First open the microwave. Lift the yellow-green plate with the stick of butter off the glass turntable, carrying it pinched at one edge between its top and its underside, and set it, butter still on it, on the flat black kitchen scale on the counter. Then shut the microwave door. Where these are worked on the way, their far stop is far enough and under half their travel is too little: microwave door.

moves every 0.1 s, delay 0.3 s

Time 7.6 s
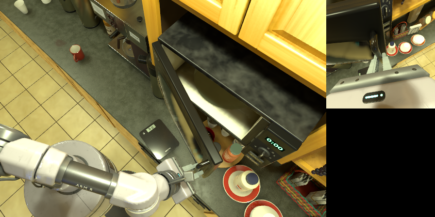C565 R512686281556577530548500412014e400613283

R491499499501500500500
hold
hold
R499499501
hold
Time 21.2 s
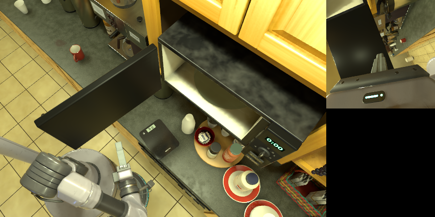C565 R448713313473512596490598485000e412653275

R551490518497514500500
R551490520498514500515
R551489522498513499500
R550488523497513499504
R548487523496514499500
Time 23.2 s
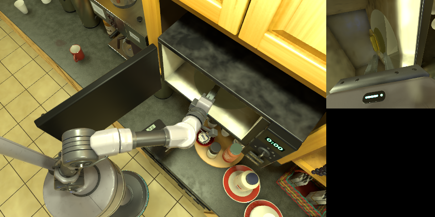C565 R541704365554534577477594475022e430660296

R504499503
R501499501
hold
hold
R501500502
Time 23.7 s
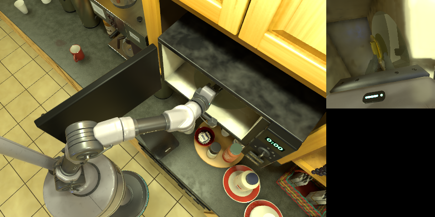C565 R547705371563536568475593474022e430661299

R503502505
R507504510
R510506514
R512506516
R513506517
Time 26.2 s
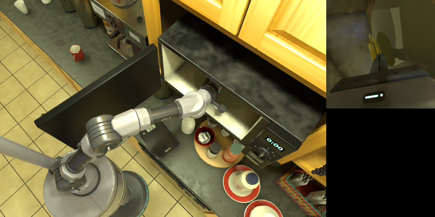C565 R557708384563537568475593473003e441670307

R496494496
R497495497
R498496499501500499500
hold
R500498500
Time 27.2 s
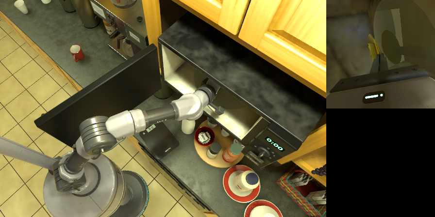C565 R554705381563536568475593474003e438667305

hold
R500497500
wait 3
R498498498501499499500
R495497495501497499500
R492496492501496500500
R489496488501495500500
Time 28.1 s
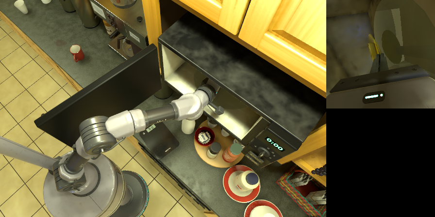C565 R554705381563536569476593473003e438667305

R484494483501493499500
R478494479501491499500
R472493473501490500500
R469493469500490500500
R466494467500491499500
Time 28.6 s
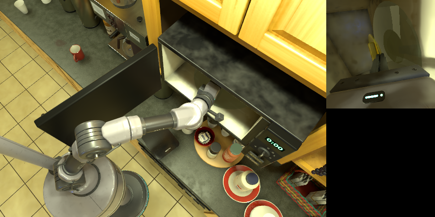C565 R546703373554536576479593471003e434663299

R465496466501491499500
R465497465501492500500
R465498465500494500500
R465500465500495500500
R464501466501496500500
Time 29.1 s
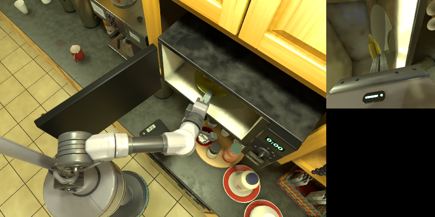C565 R529701355540535584485594468003e424657289

R464502466501496500500
R464504467500496500500
R463508468500497501500
R463511470501498501500
R463516472501498500500
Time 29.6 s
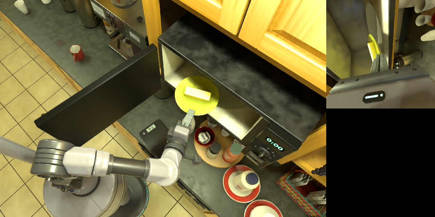C565 R510702335534535587488594467003e412652283

R464521475500498500500
R466528480500498500500
R469534485500497500500
R474539490
R479543493501498501500
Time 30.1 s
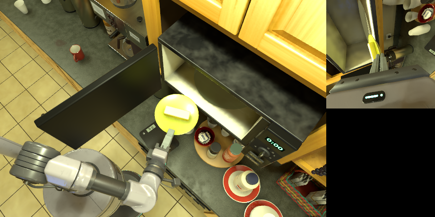C565 R491712320531535588489594466003e403651281

R482545497501498501500
R485546500500497500500
R487547502500497500500
R489547503501497500500
R491547505501497500500
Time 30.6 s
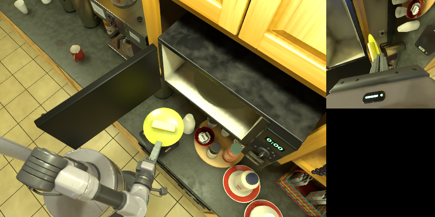C565 R480736316527535590491594466003e412653276

R492547505500497501500
R492547506500497501500
R493546507500497500500
R494546507500497500500
R495547508
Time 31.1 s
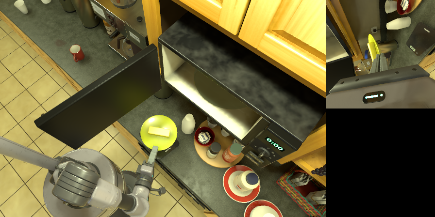C565 R475763319521535591492593465003e434664268

R495547509501498499500
R495546509501497500500
R496546509
R496546510500498500500
R496543510
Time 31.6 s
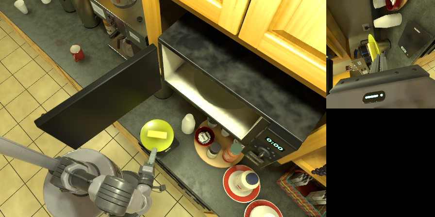C565 R472789324516535592494594465003e456686262

R497540510500499500500
R499536510
R499532509501499500500
R499531509
R500530509
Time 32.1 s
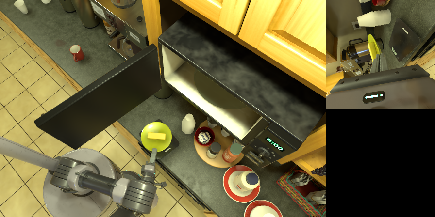C565 R470813329514536592495593465003e469709264

R500529510500500500500
R500528509
R500523508
R501518506
R500512504
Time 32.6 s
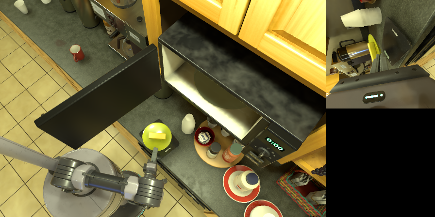C565 R470830335512536593495593465003e474727269

R500507502
R500503501
hold
hold
hold
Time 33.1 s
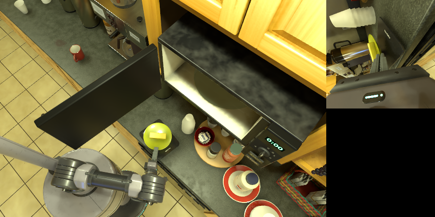C565 R470836337513536592495593464003e474733272

R500500500
R501501500
R501503499500500500500
R501505499499500500500
R501507499499500500500
R502508500
R502506500500500500500
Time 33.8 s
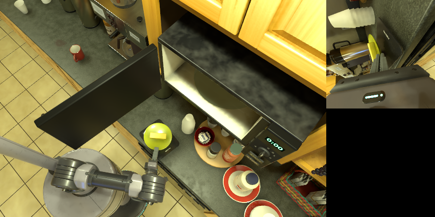C565 R470838337513537592495593463003e475734272

R500504500
R499503499
R500503499
R500502500
R500502501500500500510
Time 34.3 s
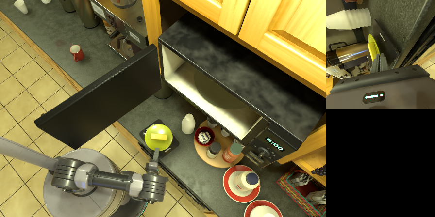C565 R471841337512539591495592461003e475736272

hold
hold
hold
hold
hold
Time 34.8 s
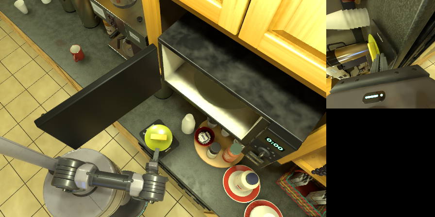C565 R471843337512540591495592460005e475737273

hold
hold
hold
hold
hold
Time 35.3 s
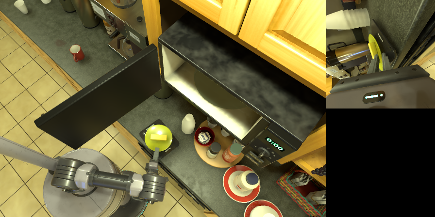C565 R471843337512539591495592461013e475737273

hold
R499501499
R499502499
R500502499
R500502499
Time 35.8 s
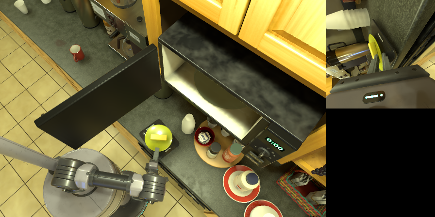C565 R471843337512539591495592461013e475737272

hold
hold
R500500496
R499499493
R498498488
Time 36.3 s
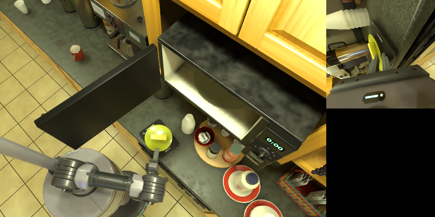C565 R471843337512538591495592462012e475738272

R497496485
R497490481500500499500
R497481477500499497500
R497469477501496493500
R499459479503493488500
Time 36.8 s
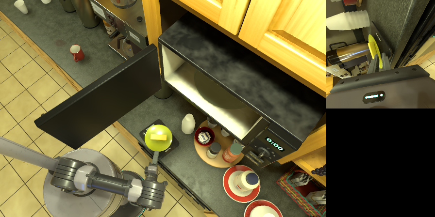C565 R470841329513539591495592461013e473736264

R500452482503492484500
R500449484504491483500
R501448486504490482500
R502449489504490481500
R502449491504490481500
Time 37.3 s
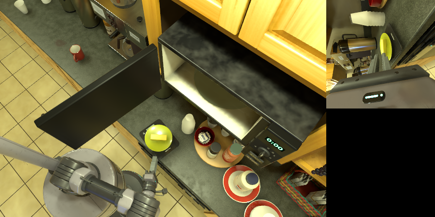C565 R470819318511532594520592466013e467717252

R501449492503490482500
R501448493503491482500
R502447494504491481500
R501447496504491481500
R501447497503491481500
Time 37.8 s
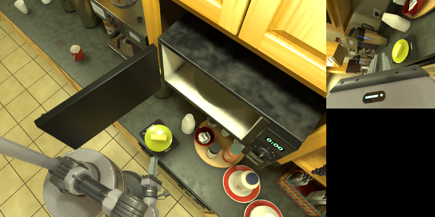C565 R471791313504525597555580477013e458695252

R501446499502491481500
R501446500502491481500
R501446501502492481500
R500446501502492480500
R499446502501493480500
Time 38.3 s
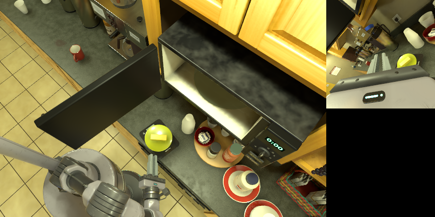C565 R471762311496522598582556491013e444675259

R499447503501494480500
R499447505500494480500
R499448506500494481503
R499449507500494480500
R499449507499495480497
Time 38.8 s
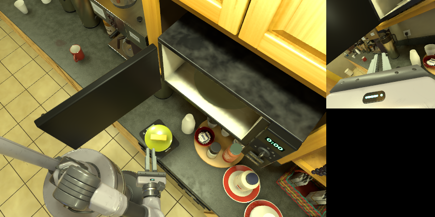C565 R471733312493524597598522502013e426659269

R497449508499495480500
R496449510499495480500
R496449511499495480500
R496450512500495480500
R494450514500495480500
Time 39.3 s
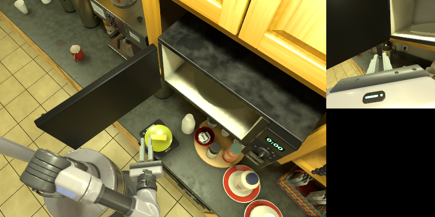C565 R470706316494530595598485511016e407652279

R492451515499495480500
R491452516500494480500
R490452518500494480500
R489453519500493480503
R486455520500492480491
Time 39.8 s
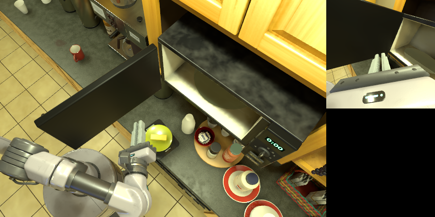C565 R466679323497534594585451521009e393649285

R485458521501492481500
R484460521501491481500
R483463522501489482500
R482467522500489482500
R481472523500488483500
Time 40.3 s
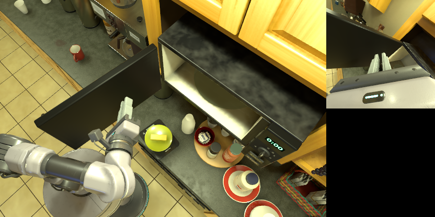C565 R458656334497536593558425531012e385650287

R480477523500487484500
R481482522500487484500
R482486521500486484500
R481491520499486485500
R481496520498485486500
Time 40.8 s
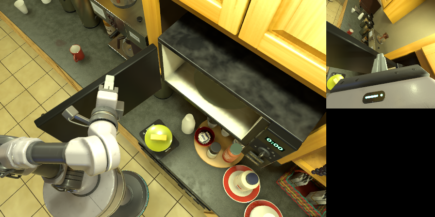C565 R448642345488539591523412541000e384650286

R480500519498485486500
R481504517498485486500
R481507515497485486500
R482510513495485487500
R483512511495485487500
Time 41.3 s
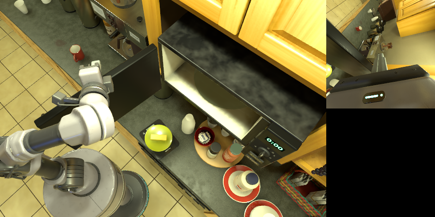C565 R437641355476547585487412545000e386649285

R484514510495485487500
R484515507494485487500
R485516504493486486500
R488517502492487486500
R490517500492487487500
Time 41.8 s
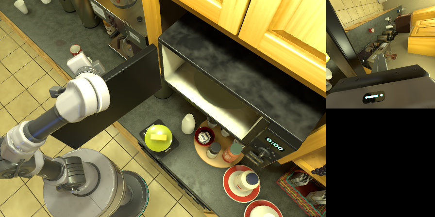C565 R427648361468562572453424544000e388649285

R492518498492487487500
R494518496491488487500
R496517494490488487500
R499516494489489486500
R502516493488490486500
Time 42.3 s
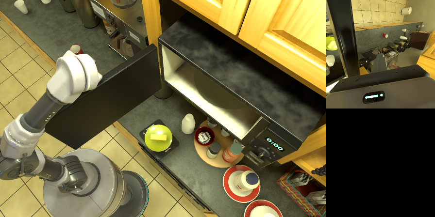C565 R422658360471579554425446538000e389649286

R503516491488490487500
R504515489487491487500
R506515488487491487500
R507514488487492488500
R507512489487493489500
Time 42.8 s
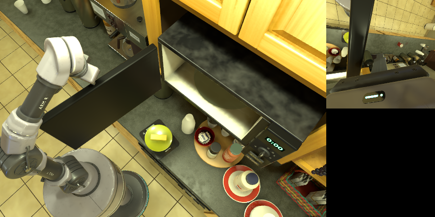C565 R423666356485594531408476530000e390649287

R506509491488494490500
R504507493490495492500
R503505494493496495500
R503503496495497496500
R502502498
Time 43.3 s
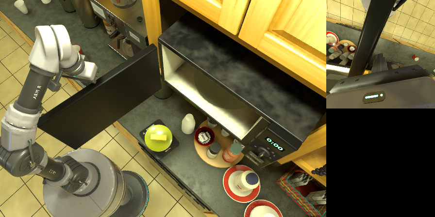C565 R427672351503600509402501520000e391649288

hold
hold
hold
R501500498
R502500497
R504500495
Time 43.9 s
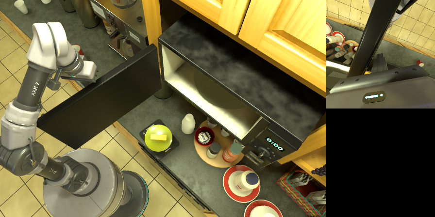C565 R428673349506600505402506518000e391649288

R505500493499500500500
R506500492
R506500493
R505500493500501500500
R504500493500502500500
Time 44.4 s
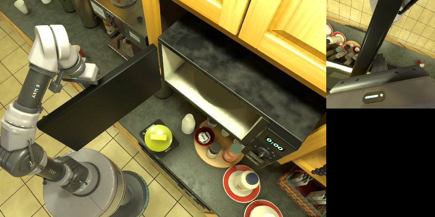C565 R430673347506600504402505518000e390649287

R504500493500502500500
R504500494500502500500
R505500492500503499500
R506500491499504499500
R508500489499504500500
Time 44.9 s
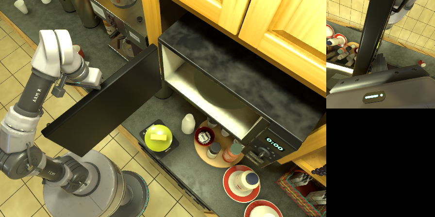C565 R432673343506600505402505520000e390649286

R510500487500505500500
R513500485500506499500
R514500483499507499500
R516500481499508499500
R519500481500509499500
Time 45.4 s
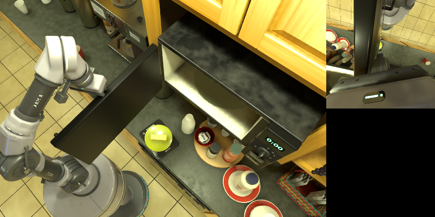C565 R438673337507600504404506529000e388649285

R522500480500510498500
R524499479500510498500
R526499479500511497500
R527499480500511497500
R528499481500511497500
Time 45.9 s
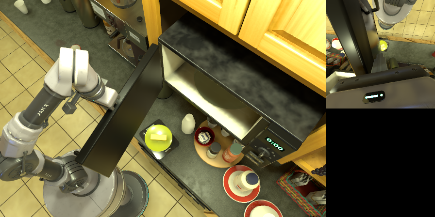C565 R449673326509600503411507545000e389649286

R529499481500511497500
R531499482500510496500
R532499484501510496500
R533499485501511495500
R535499486502510495500
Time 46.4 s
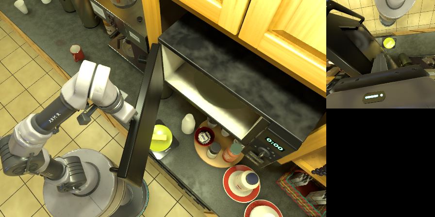C565 R465673317514599502422510562000e395650288

R536499487502510494500
R537499488502510494500
R537500491503509494500
R538500493503508493500
R538500495503508493500
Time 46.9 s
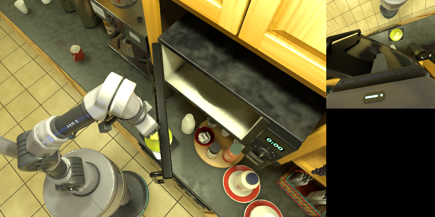C565 R484672309522598503437512576000e406651290

R537500496503507493500
R537501498503506493500
R536501500504506493500
R534500503504506493500
R532500504504505493500
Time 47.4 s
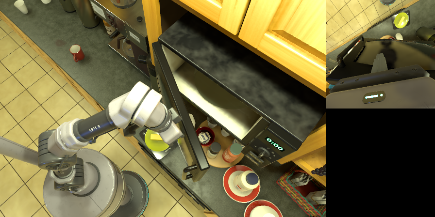C565 R504673307532595505449513585000e418654291

R531500505503504493500
R530500505503503493500
R529500507504503493500
R527500508504503494500
R525500508503502494500
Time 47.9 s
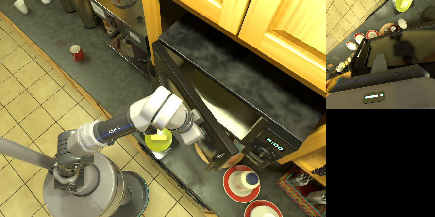C565 R521673309543590508458512590000e428659292

R523500508503502494500
R521500508503502494500
R519499508503502495500
R517500507502501496500
R516500507502501496500
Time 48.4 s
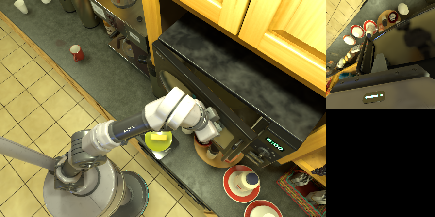C565 R533674313552585511464510593000e435663294

R514500507502501496500
R513499506502501496500
R514500506502500497500
R516500506502500497500
R516500507502501497500
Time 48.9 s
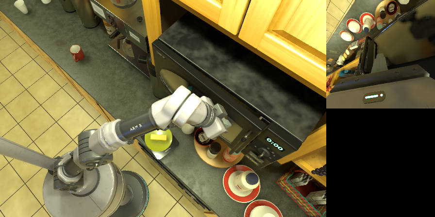C565 R539674316557581513466509594000e439666295

R516500506
hold
hold
hold
R508498500501501498510
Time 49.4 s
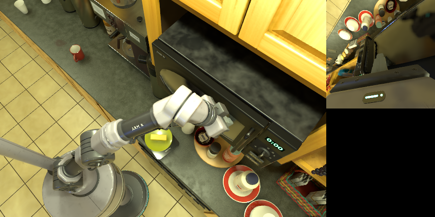C565 R541674318557581514466508594000e441667296

R504496496
R494493490
R481490484501501499533
R470484483
R469480483500500500522
